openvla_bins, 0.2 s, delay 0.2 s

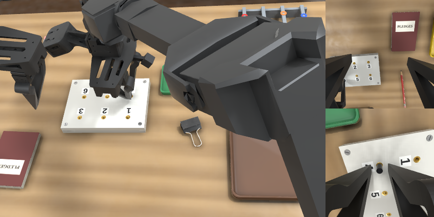R -64 -33 720, 10 58 81, -17 81 -56, 20. L -209 -16 560, 11 58 81, -97 -10 20, 66. Camera 592, -11 -57 -81

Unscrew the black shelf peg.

129 127 129 139 181 202 76 128 128 128 128 128 128 255
